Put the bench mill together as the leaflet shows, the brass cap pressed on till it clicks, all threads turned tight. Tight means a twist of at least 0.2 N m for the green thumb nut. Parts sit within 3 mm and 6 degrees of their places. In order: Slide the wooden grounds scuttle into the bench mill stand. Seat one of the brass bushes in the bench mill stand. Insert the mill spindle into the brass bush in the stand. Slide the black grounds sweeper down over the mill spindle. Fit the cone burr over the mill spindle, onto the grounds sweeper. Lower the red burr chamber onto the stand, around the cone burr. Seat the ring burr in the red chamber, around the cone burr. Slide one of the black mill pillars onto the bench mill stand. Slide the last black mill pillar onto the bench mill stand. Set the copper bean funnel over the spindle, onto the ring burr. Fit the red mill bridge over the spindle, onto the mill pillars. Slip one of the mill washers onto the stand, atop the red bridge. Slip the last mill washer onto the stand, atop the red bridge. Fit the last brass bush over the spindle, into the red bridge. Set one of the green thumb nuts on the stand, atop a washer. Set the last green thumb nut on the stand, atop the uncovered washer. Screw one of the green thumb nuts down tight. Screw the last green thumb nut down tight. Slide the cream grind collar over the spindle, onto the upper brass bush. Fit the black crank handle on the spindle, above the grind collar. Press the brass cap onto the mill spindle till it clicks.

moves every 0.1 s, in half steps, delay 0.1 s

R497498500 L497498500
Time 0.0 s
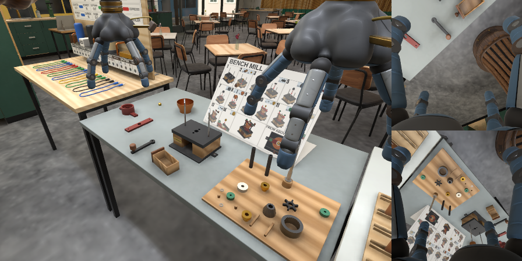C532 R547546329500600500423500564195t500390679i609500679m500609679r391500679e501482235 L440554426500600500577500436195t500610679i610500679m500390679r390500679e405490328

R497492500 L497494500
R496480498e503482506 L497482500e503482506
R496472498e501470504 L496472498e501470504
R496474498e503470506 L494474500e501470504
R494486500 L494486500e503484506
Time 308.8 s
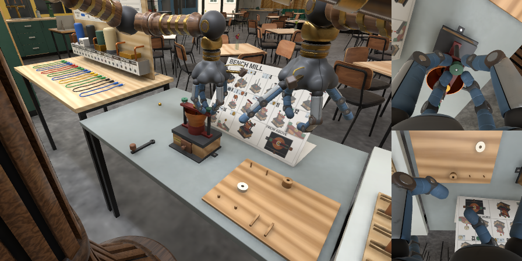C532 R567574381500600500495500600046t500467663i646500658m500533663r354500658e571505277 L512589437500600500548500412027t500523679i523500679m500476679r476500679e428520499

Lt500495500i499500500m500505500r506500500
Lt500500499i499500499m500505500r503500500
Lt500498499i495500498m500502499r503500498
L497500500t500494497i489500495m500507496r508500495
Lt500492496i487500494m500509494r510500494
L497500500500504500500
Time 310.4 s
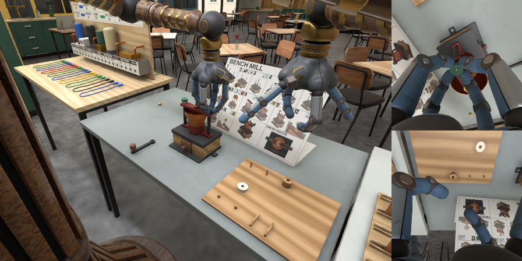C532 R567574381500600500495500600046t500467663i646500658m500533663r354500658e571505277 L512589437500600500441500419020t500519679i520499679m499479678r480500679e431506502

L497498500500596500500e511468503
L499498499500598500500
L499498499500598500500e513466502
L499498499500596500500
L499498499500596500500e513470499
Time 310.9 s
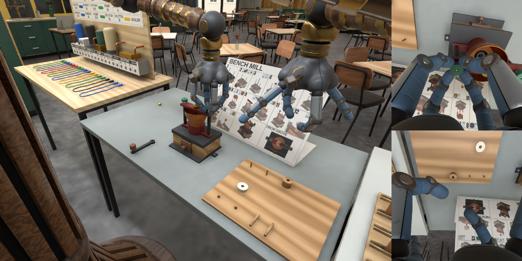C532 R567574381500600500495500600046t500467663i646500658m500533663r354500658e571505277 L512589437500600500400500499020t500519679i520499679m499480678r480500679e434497503

L499498499500598500500
L499498499500598500500e510474499
L497498497500596500500
L497498497500594500500e511474498
L497498497500592500500
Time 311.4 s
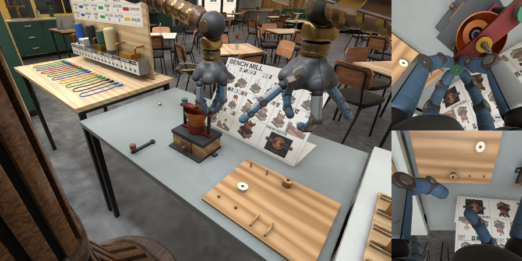C532 R567574381500600500495500600046t500467663i646500658m500533663r354500658e571505277 L512589437500600501439499580020t500519679i520500679m499480678r480500679e437489503

L497498497500592500500
L497498497500594500500e509478498
L497498497499594499500
L496498498500592500500
L496498498500592500500t500491495i486502493m502511494r513498493e506484497
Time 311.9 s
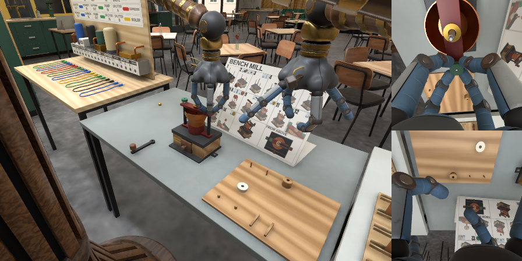C532 R567574381500600500495500600046t500467663i646500658m500533663r354500658e571505277 L512589437500600501524499597020t500519679i520500679m500480678r481500679e438483502

L497498497499594501500
L496498498499594501500e510482496
L496496498500592500500
L496496498500592500500e506486495
R497496500 L496498498500594500500
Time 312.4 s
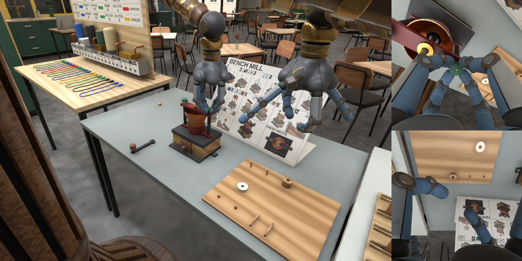C532 R567574381500600500495500600046t500467663i646500658m500533663r354500658e571505277 L512589437500600501590500543020t500519679i520500680m500480678r481500679e440478502

L496498498499594499500e506486497
L496496498500592500500
L497496500500580500500
L497496500500546500500
hold
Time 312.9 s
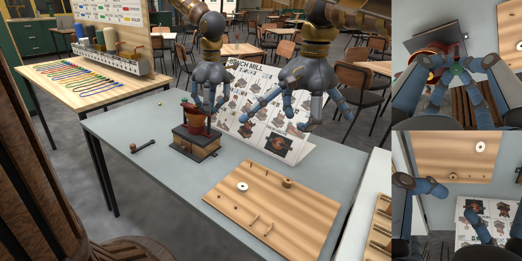C532 R567574381500600500495500600046t500467663i646500658m500533663r354500658e571505277 L512589437500600501593500464020t500519679i520500680m501480678r481499679e441475501

Li485502492r513500493
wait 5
Lt500494497i490501495m500507496r508500496
Lt500499499i498500499m500502499r502500499
Lt500501500i501500500m500499500r499500500
Lt500501500i501500500m500499500r499500500
L497496500t500502500i502500500m500498500r498500500
Lt500502500i502500500m500498500r498500500
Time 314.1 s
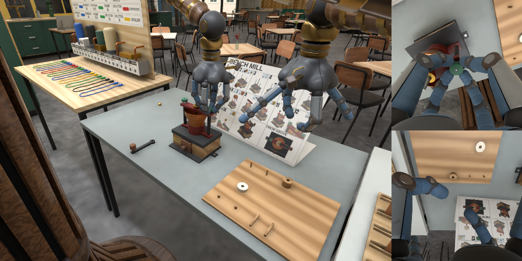C532 R567574381500600500495500600046t500467663i646500658m500533663r354500658e571505277 L512589437500600501593500463024t500521679i522500680m500478679r479500679e441475501

Lt500503500i503500500m500497500r497500500
Lt500503500i504500500
Li502500499m500499500r498500500
hold
L496498498500494500500e503500500
